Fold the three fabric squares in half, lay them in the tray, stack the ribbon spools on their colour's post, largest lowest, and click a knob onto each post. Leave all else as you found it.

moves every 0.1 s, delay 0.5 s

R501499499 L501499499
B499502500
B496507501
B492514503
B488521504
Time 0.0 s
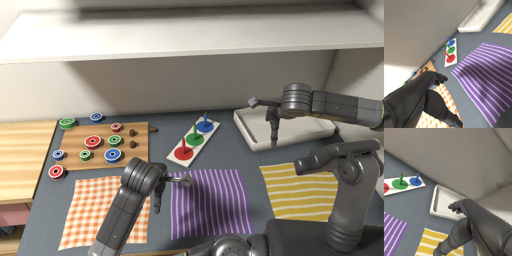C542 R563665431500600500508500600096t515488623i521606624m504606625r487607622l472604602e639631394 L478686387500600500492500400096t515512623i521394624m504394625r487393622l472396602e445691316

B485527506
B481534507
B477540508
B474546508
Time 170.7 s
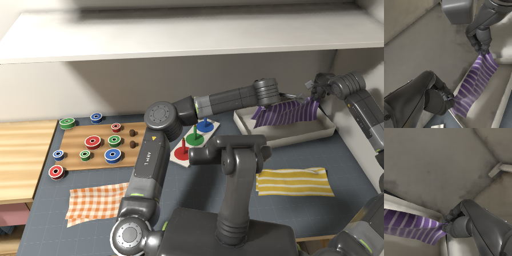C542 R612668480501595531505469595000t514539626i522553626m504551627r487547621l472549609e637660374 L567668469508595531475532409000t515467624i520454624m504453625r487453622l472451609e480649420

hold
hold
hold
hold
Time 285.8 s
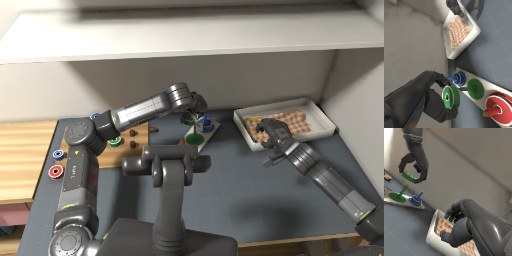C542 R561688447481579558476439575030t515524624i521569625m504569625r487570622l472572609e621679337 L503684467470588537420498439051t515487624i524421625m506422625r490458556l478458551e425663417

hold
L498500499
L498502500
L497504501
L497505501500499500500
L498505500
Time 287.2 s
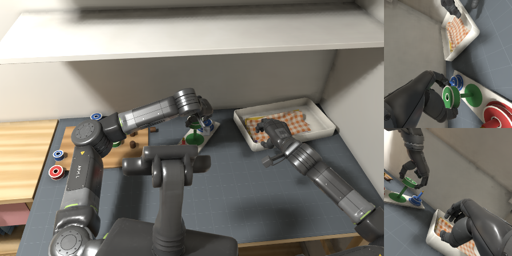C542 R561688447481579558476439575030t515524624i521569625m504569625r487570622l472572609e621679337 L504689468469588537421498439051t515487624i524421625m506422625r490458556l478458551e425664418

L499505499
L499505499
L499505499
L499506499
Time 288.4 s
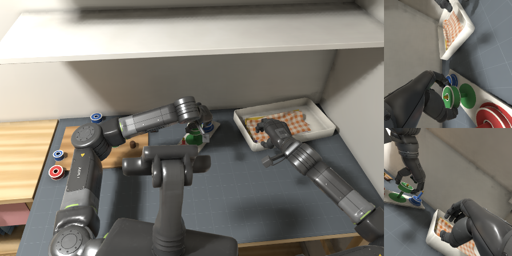C542 R561687447481579558476439575030t515524624i521569625m504569625r487570622l472572609e621679337 L504696468469588537421498439051t515487624i524421625m506422625r490458556l478458551e424668418

L499505499
L499505499
L499505500
L499504500
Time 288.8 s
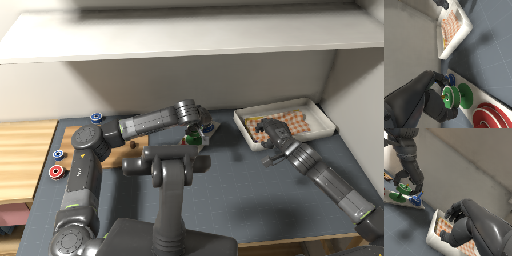C542 R561687447481579558476439575030t515524624i521569625m504569625r487570622l472572609e621679337 L504699468469588537421498439051t515487624i524421625m506422625r490458556l478458551e424670418

hold
Li500508499r500499500
hold
hold
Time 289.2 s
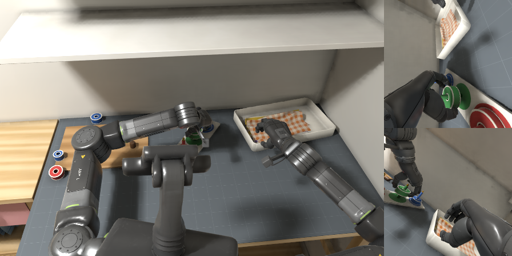C542 R561687447481579558476439575030t515524624i521569625m504569625r487570622l472572609e621679337 L504701468469588537421498439051t515487624i524421625m506422625r490458556l478458551e424671418

hold
hold
L497499499
hold
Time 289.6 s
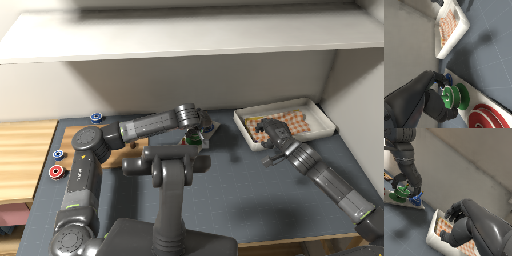C542 R561687447481579558476439575030t515524624i521569625m504569625r487570622l472572609e621679337 L504702468469588537421498439051t515487624i524421625m506422625r490457556l478458551e424671418

hold
L498498500
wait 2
Lt501488499i499506500m499507499
Lt500497500i500501500m500502500
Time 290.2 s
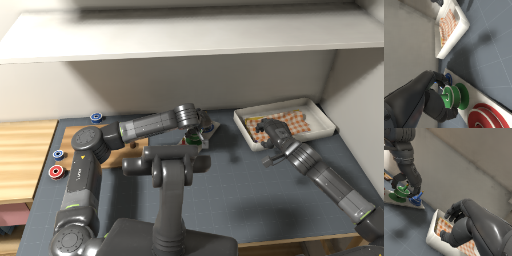C542 R561687447481579558476439575030t515524624i521569625m504569625r487570622l472572609e621679337 L504702468470588537421498439051t515487624i524421625m507421625r490457556l478458551e423672418

Lt499501500i500499500m500499500
Lt499501500i500499500m500499500
Lt499502500i500498500m500498500
Lt500502500i500498500m500497500
Lt500503500i500497500m500496500
Lt500502500r500501502l500501501
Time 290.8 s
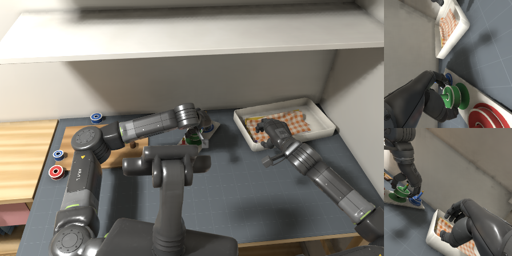C542 R561687447481579558476439575030t515524624i521569625m504569625r487570622l472572609e621679337 L504702468469588537421498439053t516488625i525419625m507420626r490457556l478458551e423671418

Lt500501500i499499500r500502506l501502505
Lr500501504l501501504
L499498499r500503504l501501506
L499493499r500502504
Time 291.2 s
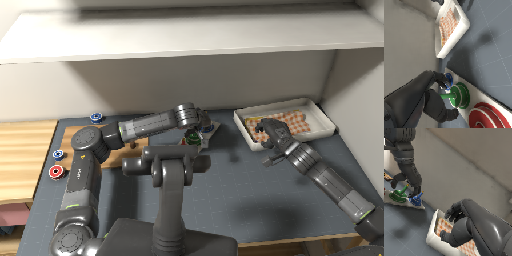C542 R561687447481579558476439575030t515524624i521569625m504569625r487570622l472572609e621679337 L503702468469588537421498439058t515490625i525417625m506417626r490457556l478458551e423671418

L499485499l500501504
L499476499t500499500l500500502e503486499
L499471499r500500502e504483499
L499468499r500499502e505482499
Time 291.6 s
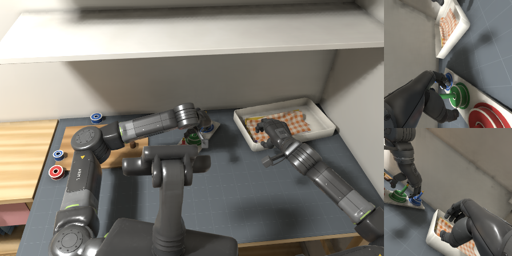C542 R561687447481579558476439575030t515524624i521569625m504569625r487570622l472572609e621679337 L504702468469588537421498439060t515491625i524416625m506416626r490459561l478460556e423671418

L499471499
L499476500
L499484499
L499491499
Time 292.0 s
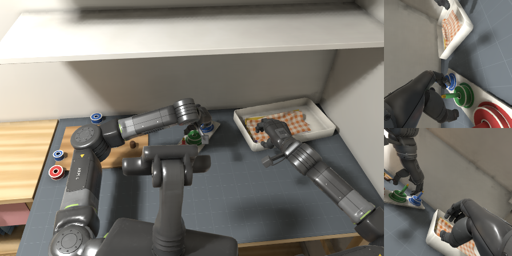C542 R561687447481579558476439575030t515524624i521569625m504569625r487570622l472572609e621679337 L504695468469588537421498439060t515491625i524416625m506416626r490461565l478461559e424667418

hold
hold
hold
L489498500500502500500
